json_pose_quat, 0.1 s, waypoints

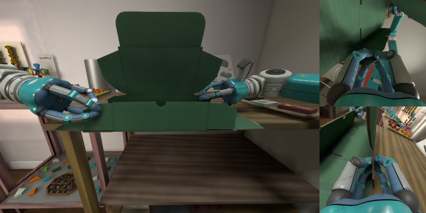R 505 -136 50, 0 97 -22, 93 -9 -36, 0, tips 0 -7 122, 7 0 123, 0 7 122, -8 0 123. L 388 138 51, -1 -95 -32, 79 -20 58, 1, tips 0 8 122, 8 0 123, 0 -6 122, -6 0 122. Base. Head 0 17. Camera 170 0 127, 96 0 -30, 0 -100 0
{"right": {"position": [0.505, -0.136, 0.050], "rotation": [0.516, -0.649, -0.436, -0.350], "gripper": 0.000, "thumb": [0.000, -0.007, 0.122], "index": [0.007, 0.000, 0.123], "middle": [0.000, 0.007, 0.122], "ring": [-0.008, 0.000, 0.123]}, "left": {"position": [0.388, 0.138, 0.051], "rotation": [0.523, 0.732, 0.353, -0.257], "gripper": 0.001, "thumb": [0.000, 0.008, 0.122], "index": [0.008, 0.000, 0.123], "middle": [0.000, -0.006, 0.122], "ring": [-0.006, 0.000, 0.122]}, "base": [0.000, 0.000, 0.000], "head": [-0.001, 0.300]}

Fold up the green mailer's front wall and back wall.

{"right": {"position": [0.506, -0.137, 0.049], "rotation": [0.513, -0.646, -0.440, -0.355], "thumb": [-0.001, 0.021, 0.098], "index": [-0.032, -0.002, 0.079], "middle": [-0.002, -0.028, 0.088], "ring": [0.033, -0.001, 0.070]}, "left": {"position": [0.382, 0.138, 0.048], "rotation": [0.547, 0.772, 0.256, -0.200], "gripper": 0.000, "thumb": [0.000, -0.014, 0.105], "index": [-0.034, -0.002, 0.066], "middle": [0.000, 0.033, 0.077], "ring": [0.031, -0.003, 0.082]}, "base": [0.000, 0.000, 0.001], "head": [-0.008, 0.303]}
